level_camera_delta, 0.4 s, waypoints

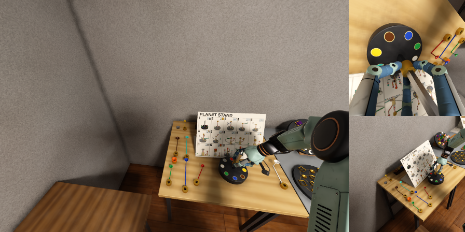R 352 639 404, -46 88 14, -83 -48 27, 29, tips 0 -21 147, 20 12 147, -20 11 147. Base. Camera 733, 0 61 79, 100 0 0

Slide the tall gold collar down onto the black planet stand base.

R499533501500500500484t500506498i491494496m509495496 B500500500
